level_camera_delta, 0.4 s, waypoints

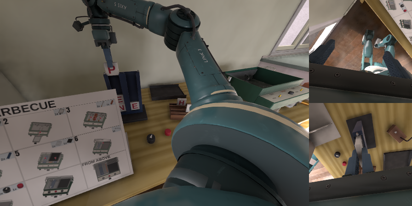R -192 127 464, 1 100 -1, -21 1 98, 9. L -399 82 -128, -1 100 0, 64 1 77, 110. Base. Head -50 36. Camera 1192, 0 59 81, 100 0 0

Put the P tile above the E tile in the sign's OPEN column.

R500526499500500500492 L500500500 B500500500 E500500
